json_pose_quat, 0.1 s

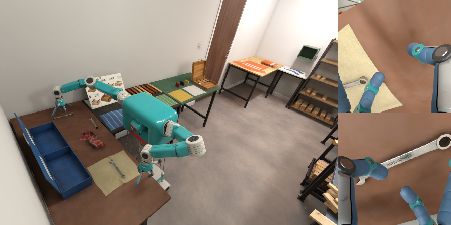R 383 -730 56, -2 0 -100, 20 -98 0, 26, tips 0 -20 111, 94 0 111, 0 20 111, -97 0 108. L 316 300 105, 0 0 -100, -27 96 0, 45, tips 0 29 123, 96 0 108, 0 -29 123, -96 0 108. Base. Camera 868 783 1116, -68 -47 -56, -65 75 15
{"right": {"position": [0.383, -0.730, 0.056], "rotation": [0.001, 0.995, 0.103, -0.008], "gripper": 0.026, "thumb": [0.000, -0.020, 0.111], "index": [0.094, 0.000, 0.111], "middle": [0.000, 0.020, 0.111], "ring": [-0.097, 0.000, 0.108]}, "left": {"position": [0.316, 0.300, 0.105], "rotation": [0.001, 0.137, -0.991, -0.001], "gripper": 0.045, "thumb": [0.000, 0.029, 0.123], "index": [0.096, 0.000, 0.108], "middle": [0.000, -0.029, 0.123], "ring": [-0.096, 0.000, 0.108]}, "base": [0.000, 0.000, 0.000]}

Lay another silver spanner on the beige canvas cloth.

{"right": {"position": [0.383, -0.730, 0.052], "rotation": [0.001, 0.995, 0.100, -0.008], "index": [0.096, 0.000, 0.108]}, "left": {"index": [0.097, 0.000, 0.108], "ring": [-0.097, 0.000, 0.108]}}
